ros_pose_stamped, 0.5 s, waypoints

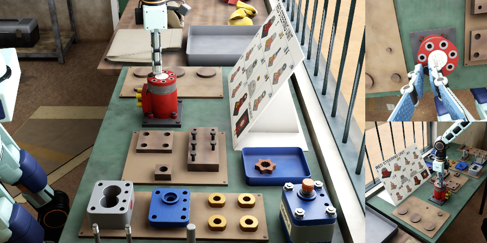R 477 78 968, -1 1 -100, -10 -99 -1, 12. Base. Camera 314 -1096 1527, 16 83 -53, 98 -21 -2
pose: {position: {x: 0.4773, y: 0.0783, z: 0.9681}, orientation: {x: -0.999, y: 0.052, z: 0.005, w: 0.003}}
gripper: {position: 0.0119}
base: {forward: 0.0000, left: 0.0000, turn_left: 0.000}

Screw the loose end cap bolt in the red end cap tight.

pose: {position: {x: 0.4797, y: 0.0820, z: 0.9689}, orientation: {x: -0.976, y: -0.219, z: 0.004, w: 0.003}}
gripper: {position: 0.0269}
base: {forward: -0.0001, left: 0.0001, turn_left: 0.000}
